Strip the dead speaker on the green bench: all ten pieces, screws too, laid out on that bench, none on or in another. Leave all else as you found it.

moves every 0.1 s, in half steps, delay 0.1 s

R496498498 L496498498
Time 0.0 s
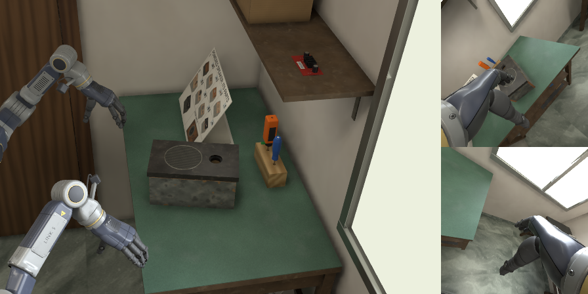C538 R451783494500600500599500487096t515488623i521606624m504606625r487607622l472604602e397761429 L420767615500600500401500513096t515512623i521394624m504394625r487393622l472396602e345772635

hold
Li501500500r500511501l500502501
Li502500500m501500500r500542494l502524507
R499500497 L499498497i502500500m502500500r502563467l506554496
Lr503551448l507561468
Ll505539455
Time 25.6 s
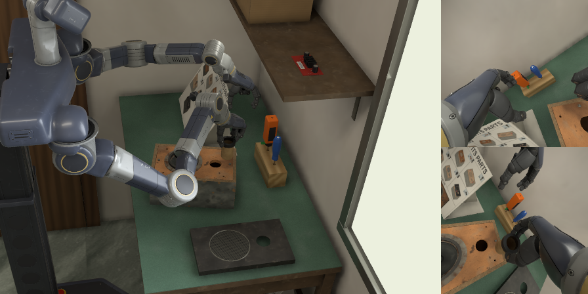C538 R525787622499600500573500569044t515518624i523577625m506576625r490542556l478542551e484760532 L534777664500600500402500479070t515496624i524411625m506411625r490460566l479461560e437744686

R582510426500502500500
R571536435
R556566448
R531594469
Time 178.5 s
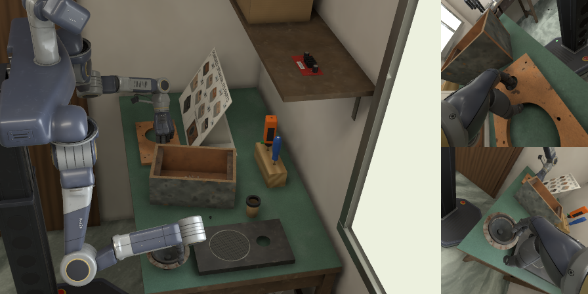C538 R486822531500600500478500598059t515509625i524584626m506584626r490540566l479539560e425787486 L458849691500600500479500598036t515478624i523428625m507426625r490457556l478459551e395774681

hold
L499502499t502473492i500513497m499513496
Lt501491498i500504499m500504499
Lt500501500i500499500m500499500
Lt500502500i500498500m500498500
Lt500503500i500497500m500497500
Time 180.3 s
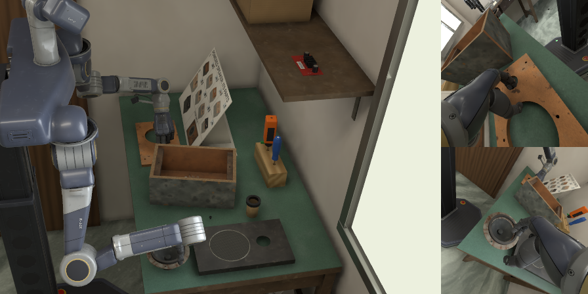C538 R486822531500600500478500598060t515509625i524584626m506584626r490540566l479539560e425787486 L458849691500600500479500598037t516476623i523424625m507423624r490460562l479461556e395774681

R501484537500504500500 L499454501t500501500i500502500m499501500l500500498
R504474564500504500500 L506436514t500504501i501499501m500498501r500499497l500500498
R506466585500506500500 L512426528t500503500i501499500r500498499l500499499
R508460600500508500500e554496509 L520422540t500507500i500497500m500499500r500498505l500501506e520458535
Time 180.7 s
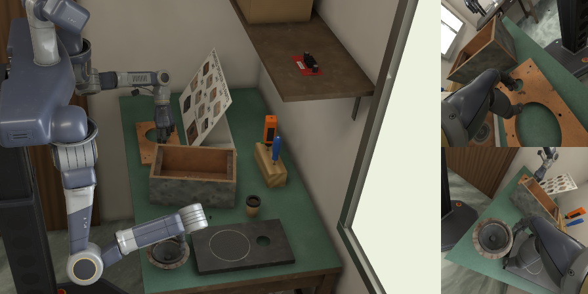C538 R487818542500600500481500598069t515505625i524589626m507589626r490540566l479539560e428788488 L459839693500600500479500598040t515478624i524425626m506423625r490459559l479460554e393773682

R507458607501508499500e566490512 L526422549t500508500i500495500m500497500r500501507l500501506
R506464588501506499500 L520442537t500507500i500495500
R502482542
R499494507
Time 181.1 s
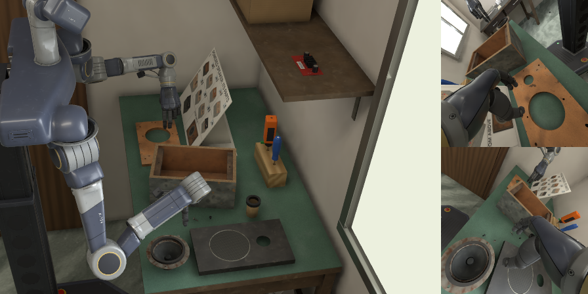C538 R489810562499600499485501599069t515505625i524589626m507589626r490540566l479539560e441786491 L464825702500600500479500598052t515487624i524419626m506419625r490460566l479461559e398764689

L496498496
hold
hold
R499506486500498500500 L500504494
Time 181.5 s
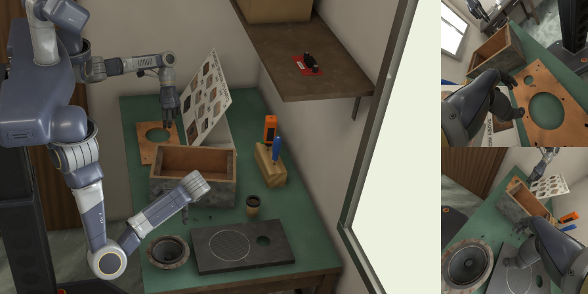C538 R488810562500600500486500599069t515505625i524589626m507589626r490540566l479539560e441786491 L463825701500600500479500598054t515488624i524419625m506419625r490460566l479461559e398764689

R498508482
R501490525500502500500 L503488503
R506468579500506500500 L506472514
R508464609500506500500 L506478514
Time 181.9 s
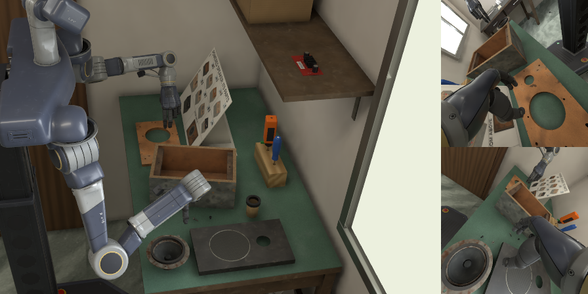C538 R489809565500600500486500599069t515505625i524589626m507589626r490540566l479539560e442786491 L464824702500600500479500598054t515488624i524419625m506419625r490460566l479461559e398764689

R510474616501508499500
R509488617501508499500e576476551 L499498499
R507502616501508499500e569476558
R509514614501508499500
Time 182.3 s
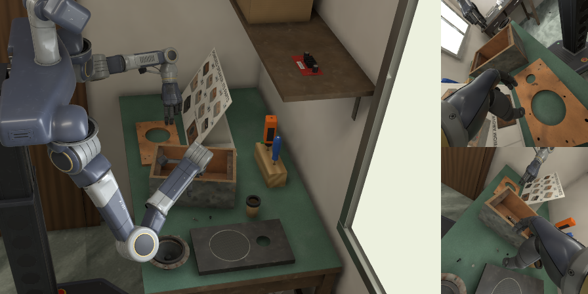C538 R491805591499600499491501600069t515505625i524589626m507589626r490540566l479539560e460781501 L465822703500600500479500598054t515488624i524419625m506419625r490460566l479461559e400762690

R507522613501508499500
R509526614503510497500
R509528611503510497500
R510524602503508500500
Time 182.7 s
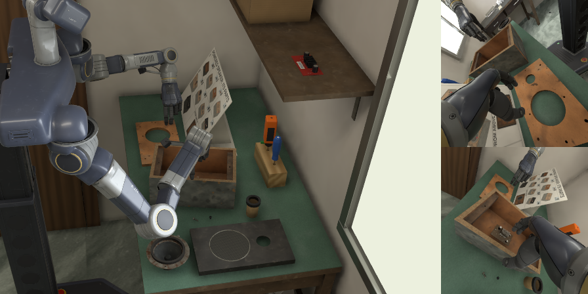C538 R493810616500600499498501600069t515505625i524589626m507589626r490540566l479539560e471777517 L465822703500600500479500598054t515488624i524419625m506419625r490460566l479461559e399762690

R508520586503506500500e522474570
R505514562
R504510537503504497500
R501504514
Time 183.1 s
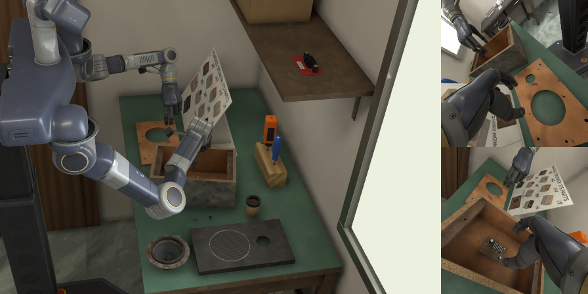C538 R494814633499600500501500600069t515505625i524589626m507589626r490540566l479539560e475772532 L465822703500600500479500598054t515488624i524419625m506419625r490460566l479461559e399762690

hold
hold
R500500497500500500500
hold
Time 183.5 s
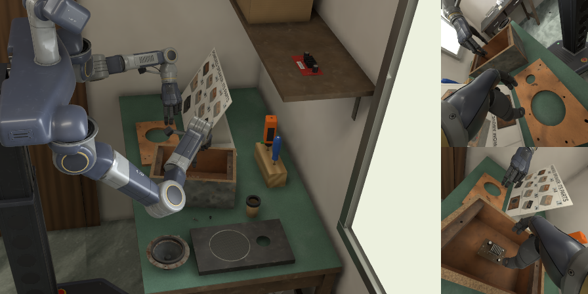C538 R494814634500600500502500600069t515505625i524589626m507589626r490540566l479539560e475772534 L465822703500600500479500598054t515488624i524419625m506419625r490460566l479461559e399762690

hold
hold
hold
R500498494 L498496496
hold
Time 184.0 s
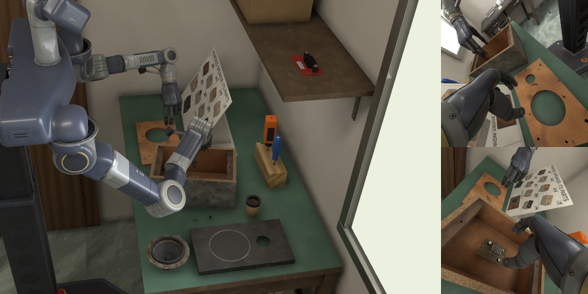C538 R495814634500600500502500600069t515505625i524589626m507589626r490540566l479539560e475772534 L465822703500600500479500598054t515488624i524419625m506419625r490460566l479461559e399762690

R498498496
hold
hold
R497504497t500503500i500497500m500496500
R497510497t500504500i500496500m500495500
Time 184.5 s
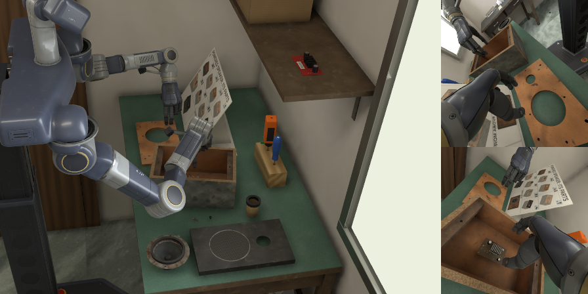C538 R495814634500600500502500600069t515505625i524589626m507589626r490540566l479539560e475772534 L465822703500600500479500598054t515488624i524419625m506419625r490460566l479461559e399762690

R497522497i500496500m500495500
R497530497t500504500i500496500m500495500
R496538496t500504500i500496500m500495500
R497544494i500496500m500495500
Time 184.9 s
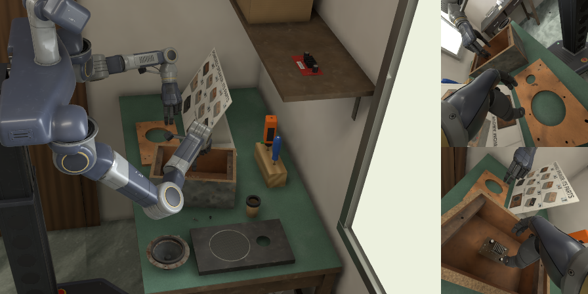C538 R495820634500600500502500600059t515509625i524583626m507582626r490540566l479539560e474773534 L465822703500600500479500598054t515488624i524419625m506419625r490460566l479461559e399762690

R498548496t500504500i500495500m500495500
R498548496t500504500i500495500m500494500
R497546497t500504500i500495500m500494500
R499544499t500504500i500494500m500494500
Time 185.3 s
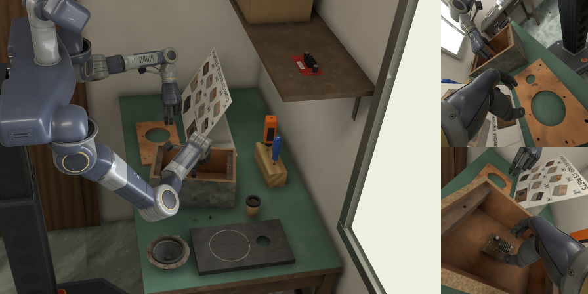C538 R494831633500600500502500600048t515514625i524578626m507575626r490540566l479539560e471776534 L465822703500600500479500598054t515488624i524419625m506419625r490460566l479461559e399762690

R499540499t500504500i500494500m500494500
R497534497t500504500i500494500m500494500
R499522499t500505500i500494500m500494500
R500514497t500505500i500494500m500494500
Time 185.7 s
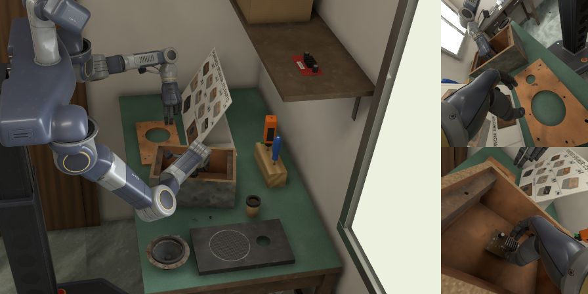C538 R494839634500600500502500600036t515518625i524570626m507568626r490540566l479539560e469778536 L465822703500600500479500598054t515488624i524419625m506419625r490460566l479461559e399762690

Rt500505500i500494500m500494500
R497502497t499506500i500494500m500499500
Rt499506500m500500499
Rt500506500i500499500
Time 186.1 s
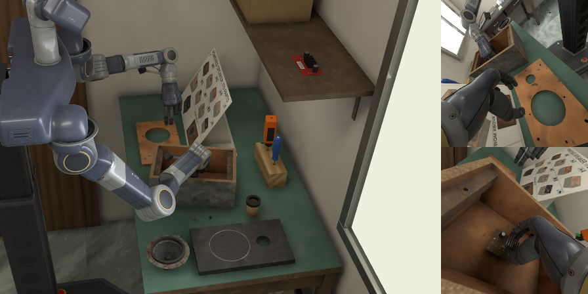C538 R494840634500600500502500600025t515525625i524564626m507565626r490540566l479539560e468778536 L465822703500600500479500598054t515488624i524419625m506419625r490460566l479461559e399762690

Rt500506499
Rt500503500
Rt501511497i499490497m499493498r500500499l500500499
Rt502521493i498484495m499488495r500500497l500500497
Rt503530488i497480493m499484493
R498498496r500500497
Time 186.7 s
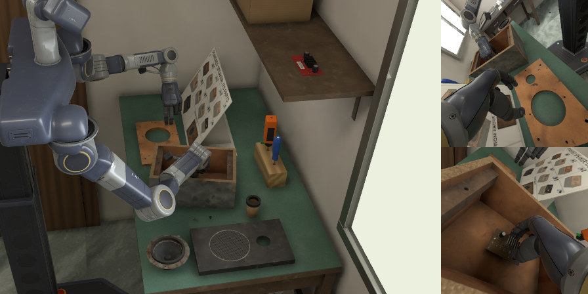C538 R494840634500600500502500600019t515530624i525564626m506564625r490540564l479539558e468778536 L465822703500600500479500598054t515488624i524419625m506419625r490460566l479461559e399762690

Ri496481493r500500497l501501498
R498492496t503529488m499485494l501501498
R498482496r500500497l501501498e510492498
R498468496r500500497l500500498e513488495
R498454496e513488495
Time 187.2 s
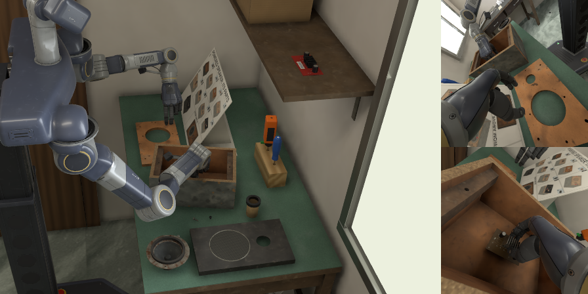C538 R494840634500600500502500600018t515531624i523564626m506564625r490540561l479540555e469778536 L465822703500600500479500598054t515488624i524419625m506419625r490460566l479461559e399763690

R499444499r500501497l500500498e514488497
R500432500e518486498
R499428499e518482498
R499428499r499501499l500501499e520480499
